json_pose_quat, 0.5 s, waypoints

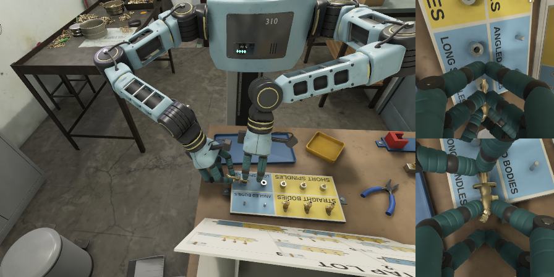R 500 -84 29, 13 52 -84, 97 -23 1, 6, tips 19 -8 130, 19 13 130, -19 6 130, -19 -5 130. L 507 -10 53, 37 -5 -93, 92 -14 37, 0, tips 18 7 131, 19 -7 131, -19 -5 130, -19 8 130. Base. Camera 845 -66 567, -67 -11 -74, -10 99 -6
{"right": {"position": [0.500, -0.084, 0.029], "rotation": [0.171, -0.752, -0.596, -0.223], "gripper": 0.006, "thumb": [0.019, -0.008, 0.130], "index": [0.019, 0.013, 0.130], "middle": [-0.019, 0.006, 0.130], "ring": [-0.019, -0.005, 0.130]}, "left": {"position": [0.507, -0.010, 0.053], "rotation": [0.142, 0.744, 0.641, 0.126], "gripper": 0.000, "thumb": [0.018, 0.007, 0.131], "index": [0.019, -0.007, 0.131], "middle": [-0.019, -0.005, 0.130], "ring": [-0.019, 0.008, 0.130]}, "base": [0.000, 0.000, 0.000]}

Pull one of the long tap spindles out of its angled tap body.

{"right": {"position": [0.500, -0.084, 0.028], "rotation": [0.172, -0.752, -0.596, -0.224], "gripper": 0.000, "thumb": [0.019, 0.000, 0.126], "index": [0.019, -0.002, 0.124], "middle": [-0.019, -0.008, 0.123], "ring": [-0.019, 0.009, 0.123]}, "left": {"position": [0.503, -0.011, 0.042], "rotation": [0.145, 0.743, 0.641, 0.125], "thumb": [0.018, 0.004, 0.130], "index": [0.019, -0.003, 0.129], "middle": [-0.019, -0.001, 0.129], "ring": [-0.019, 0.004, 0.129]}}
